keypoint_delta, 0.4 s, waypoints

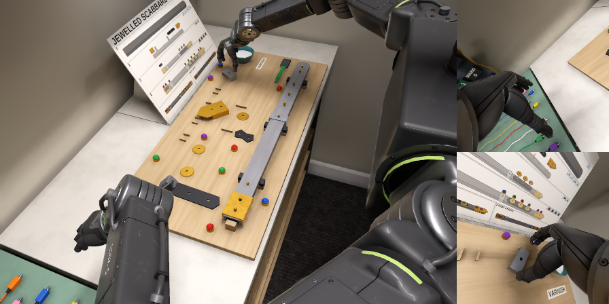R -19 673 1079, 0 100 0, -59 0 81, 65, tips 13 1 105, 20 78 105, 5 78 105, -8 34 55, -18 33 50. L -211 560 327, 0 100 0, 93 0 -37, 81, tips 13 10 103, 18 -89 104, 3 -90 105, -11 -90 102, -24 -88 86. Base. Camera 744, -2 71 70, 100 3 0

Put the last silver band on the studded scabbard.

R501535501503500496497500503t500500500i500500500m500500500r500500500l500500499 L500500500 B500500500
